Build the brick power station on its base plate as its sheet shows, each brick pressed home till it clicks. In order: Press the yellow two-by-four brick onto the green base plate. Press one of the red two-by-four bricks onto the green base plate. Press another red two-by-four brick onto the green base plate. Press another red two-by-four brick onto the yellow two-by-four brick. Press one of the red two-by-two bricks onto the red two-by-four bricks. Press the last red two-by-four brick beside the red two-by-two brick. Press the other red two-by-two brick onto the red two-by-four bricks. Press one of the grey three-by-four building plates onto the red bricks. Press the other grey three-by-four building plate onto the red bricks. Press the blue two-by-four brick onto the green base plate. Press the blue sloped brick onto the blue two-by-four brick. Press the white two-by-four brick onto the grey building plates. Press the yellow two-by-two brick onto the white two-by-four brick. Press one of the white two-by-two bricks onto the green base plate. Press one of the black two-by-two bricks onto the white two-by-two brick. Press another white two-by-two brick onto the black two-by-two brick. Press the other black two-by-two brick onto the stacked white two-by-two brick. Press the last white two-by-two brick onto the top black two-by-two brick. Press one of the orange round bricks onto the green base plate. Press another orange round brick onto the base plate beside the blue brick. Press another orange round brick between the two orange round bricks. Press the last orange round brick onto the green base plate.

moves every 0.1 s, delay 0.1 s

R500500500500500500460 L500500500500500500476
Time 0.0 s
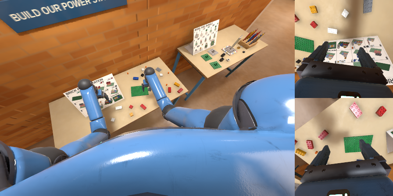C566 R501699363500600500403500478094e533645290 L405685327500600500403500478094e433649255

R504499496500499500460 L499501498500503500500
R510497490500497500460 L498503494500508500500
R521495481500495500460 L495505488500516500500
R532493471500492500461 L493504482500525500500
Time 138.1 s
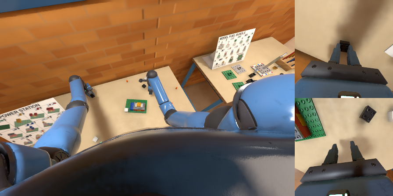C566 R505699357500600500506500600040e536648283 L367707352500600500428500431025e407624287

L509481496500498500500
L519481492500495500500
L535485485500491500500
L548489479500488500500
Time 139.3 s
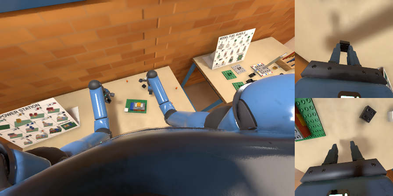C566 R505699357500600500506500600040e536648283 L417694330499600500464500407025e437650254

L554502477500486499500
L553503478499486499500
L545503481499488499500
L536502485500491499500
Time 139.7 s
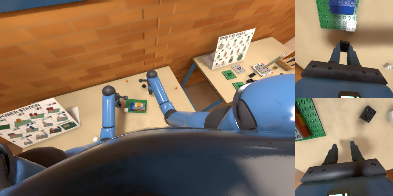C566 R505699357500600500506500600040e536648284 L440694321499600500485500401025e443653242

L524500490500494499500
L513500494500497499500
L506504498
L502508500500499500500
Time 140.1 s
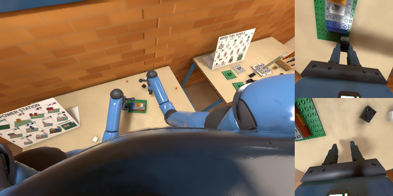C566 R505699357500600500506500600040e536648283 L451695316500600500494500400025e444653238

L500509500
L500508500
L500506500
L500504500
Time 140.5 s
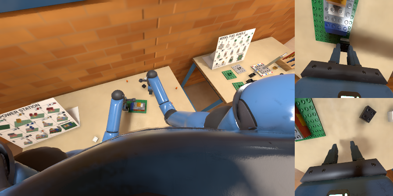C566 R505699357500600500506500600040e536648283 L452698316500600500495500400025e444653237

hold
hold
L500500499
hold
L500500500
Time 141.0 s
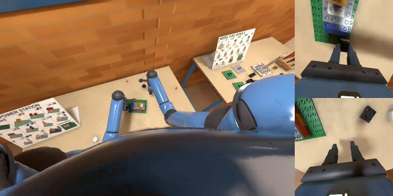C566 R505699357500600500506500600040e536648283 L452700316500600500495500400025e444653237

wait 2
L499500500
L499500499500501500500
L499501499
L500502500
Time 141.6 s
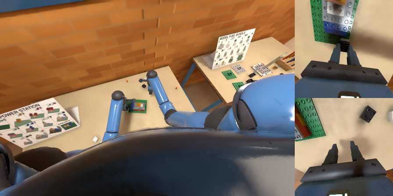C566 R505699357500600500506500600040e536648283 L452700315500600500495500400025e444653237

L500501500
L499500499
L499500500
L500501501
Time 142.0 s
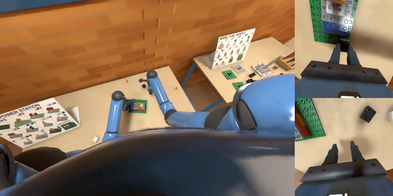C566 R505699357500600500506500600040e536648283 L451700315500600500495500400025e444653237

L501504501
L501507500
L501508500
L500508500
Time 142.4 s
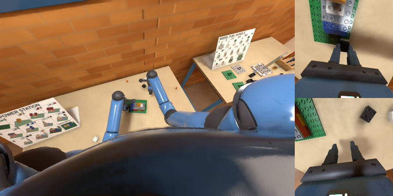C566 R505699357500600500506500600040e536648284 L451701316500600500495500400025e444653237

hold
hold
hold
L501504500
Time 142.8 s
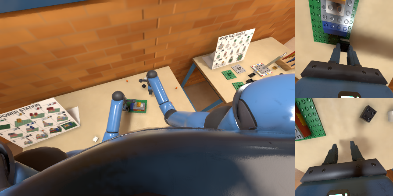C566 R505699357500600500506500600040e536648284 L451701316500600500495500400025e443653238

L501500500500500500510
hold
L500499500
hold
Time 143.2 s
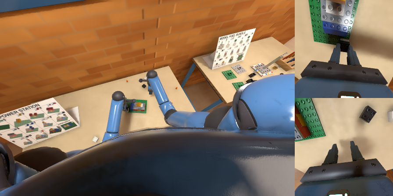C566 R505699357500600500506500600040e536648283 L452701315500600500495500400025e444653236

hold
hold
R502500500 L500499500
R512498503 L500495500
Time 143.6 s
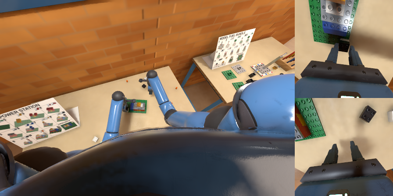C566 R506699357500600500506500600040e536648283 L451701316500600500495500400035e444653237

R525497505 L499491500500500500506
R536498507 L491492500500498500500
R541501509 L480496500500497500500
R531502507 L464496502500495500500
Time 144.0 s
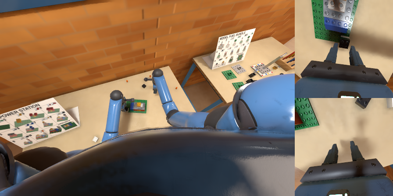C566 R517698360499600500506500600040e539648283 L448698316500600500496500400041e443653237

R517502504 L450495503500493500500
R507501502 L444495503500492500500
R502500500500500499500 L443497503499491500500
L443498504499491501500
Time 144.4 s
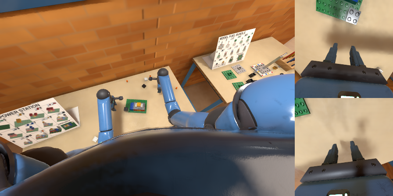C566 R525699361500600500505500600040e542648284 L424696317501600500509500400041e441653241

L443499503500492501500
L444501503500492501500
L444502504500491501500
R499500500 L443503504500491501500
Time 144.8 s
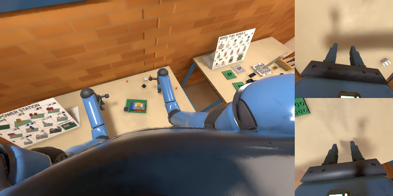C566 R525699361500600500505500600040e542648283 L402696318501600500520500402041e436652246

L442505503500492502500
L441507503499492506500
L442508503497492511500
L448509501493493519500
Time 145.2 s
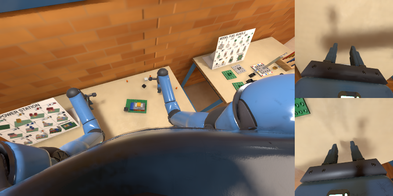C566 R525699361500600500505500600040e542648284 L376699319495600498533500405041e426649254

L457508500490494526500
L471505500490496526500
L483503500492498521500
L492502500495500514500
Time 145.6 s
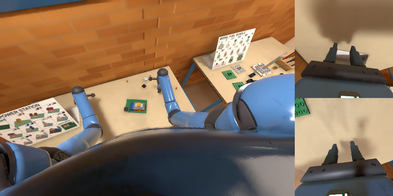C566 R525699361500600500506500600040e542648283 L360703319464592483540499408041e423646260

L496501499497500508500
L492501496
L485503493
L472505488
